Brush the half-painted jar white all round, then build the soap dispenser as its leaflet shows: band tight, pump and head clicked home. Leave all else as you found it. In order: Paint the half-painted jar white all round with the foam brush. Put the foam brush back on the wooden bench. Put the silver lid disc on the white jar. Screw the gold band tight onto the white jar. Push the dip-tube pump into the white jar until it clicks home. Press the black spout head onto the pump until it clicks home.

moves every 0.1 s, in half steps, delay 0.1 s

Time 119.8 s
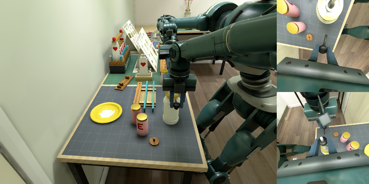C533 R534580399502565424400500496026e540549517 L530597373500600499599500487026e560514311

R500550502502500500500e504516503
R500538502e502508500
R500532500
R500532500
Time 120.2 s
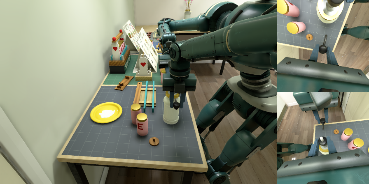C533 R534589399502565424400500497026e540553517 L530597373500600499599500487026e560514311

R500530500
R500528502
R500524500
R500520500
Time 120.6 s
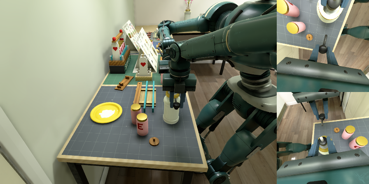C533 R534594399502565424400499497026e541555517 L530597373500600499599500487026e560514311

R500520502
R500526502
R500530500
R500530500
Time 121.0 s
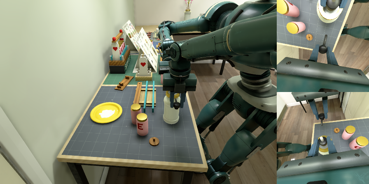C533 R534594399502563423400499497026e542556518 L530597373500600499599500487026e560514311

hold
hold
R500516500 L497486504
R500504500506500499518 L499468506
R500500500504500501500 L500440512
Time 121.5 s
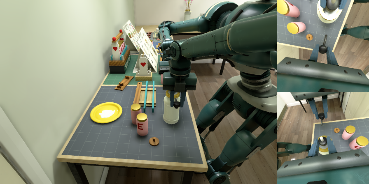C533 R534595400503565424400500497030e541556517 L530594373500600499599500487026e560512311

R500494500 L501418518502500500500
R501482508 L504414529
R497470518 L506426539
R493454533 L508454556
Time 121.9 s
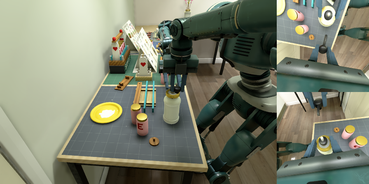C533 R534591402502565424400499497044e542554519 L531576380500600500599500487026e562505314

R486448551 L510482570
R467462572 L512510583500498500500
R448484587 L512526585502498500500e463496573
R439498596 L508526568
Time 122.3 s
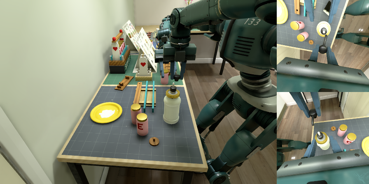C533 R526584418502565424400499496044e551549529 L533578397500600500599500488026e556503327

R437500596 L506518543
R440502592502500500500 L503508521
R445502585
R458500566
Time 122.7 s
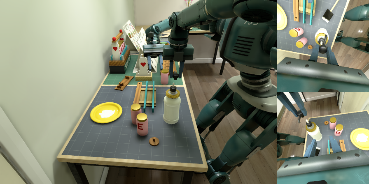C533 R515584434502565424400499496044e561548536 L534580401500600500599500488026e553503332

R473500543
R487502518
R495502505
hold
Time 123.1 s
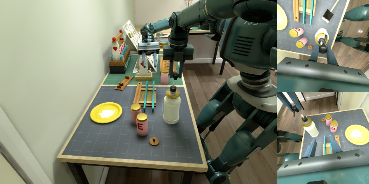C533 R511584440502565424400499496044e563548537 L534580401500600500599500488026e553503332

hold
L494510497
L490518497
L492520499
L498516502
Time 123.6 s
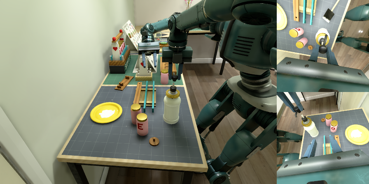C533 R511584440502565424400499496044e563548537 L533582401500600500599500488026e552504332

L500512502498500500500
L500508502
L497506504
L499508504
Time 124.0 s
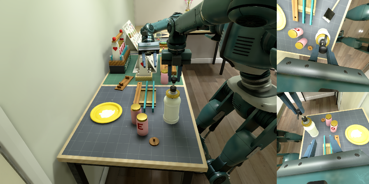C533 R511584440502565424400499496044e563548537 L532584401500600500599500488026e551505333

L498506502
L498506500
L500506498
hold
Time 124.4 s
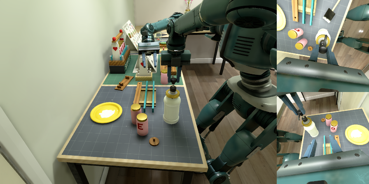C533 R511584440502565424400499496044e563548537 L532585401500600500599500488026e551506334

L502504498
L504504501
L502506500
L500506500
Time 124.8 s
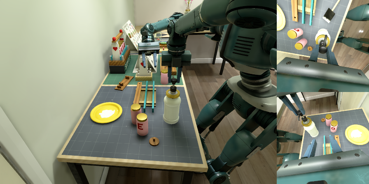C533 R511584440502565424400499496044e562548537 L532586401500600500599500488026e551506334

L498506500
hold
hold
L500506500
L500510500
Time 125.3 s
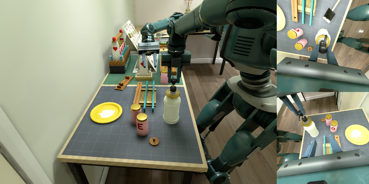C533 R511584440502565424400499496044e563548537 L532586402500600500599500488026e551506334

L500514500
L500518498
L500516500
L500514500
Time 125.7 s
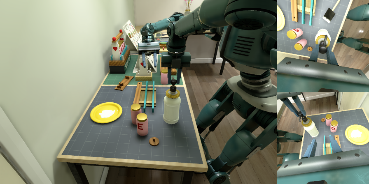C533 R511584440502565424400499496044e562548537 L532587402500600500599500488026e551506334

hold
hold
L500508500
L500502500500500498518
hold
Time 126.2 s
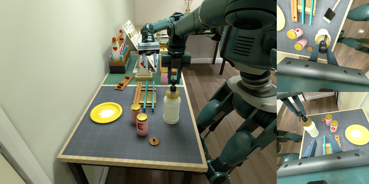C533 R511584440502565424400499496044e563548537 L532587402500600500599500488034e551507334

hold
L500498500
L500496500
L498484500
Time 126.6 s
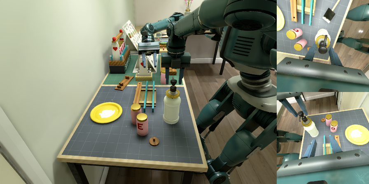C533 R511584440502565424400499496044e563548537 L532587402501600500599499488044e551507334

R500500500 L500468500
L500444500
L500424500
L500412500
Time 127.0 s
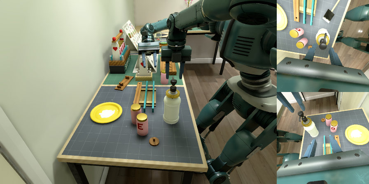C533 R511584440502565424400499496044e563548537 L532574402500600500599500488044e553502333

L500410500
L498412500
L500422500
L500444502
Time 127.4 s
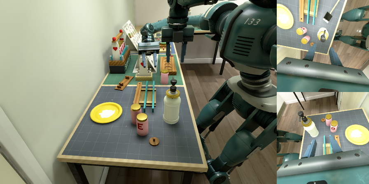C533 R511584440502565424400499496044e563548537 L532556402500600500599500488044e558496332

L500466502
L500484500
hold
L500500500500500502500
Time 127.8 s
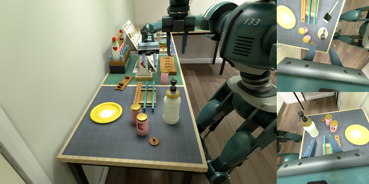C533 R511584440502565424400499496044e562548537 L532553402501600500599499488044e559494332

hold
hold
hold
hold
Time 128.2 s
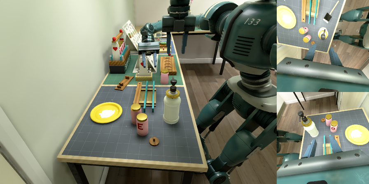C533 R511584440502565424400499496044e562548537 L532553402500600500599500488044e559494332

hold
hold
hold
hold
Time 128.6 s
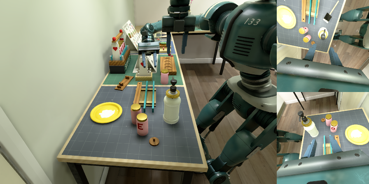C533 R511584440502565424400499496044e562548537 L532553402500600500599500488044e559494332

hold
hold
hold
hold
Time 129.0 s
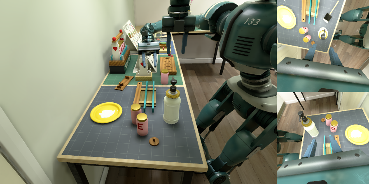C533 R511584440502565424400499496044e562548537 L532553402500600500599500488044e559494332

done
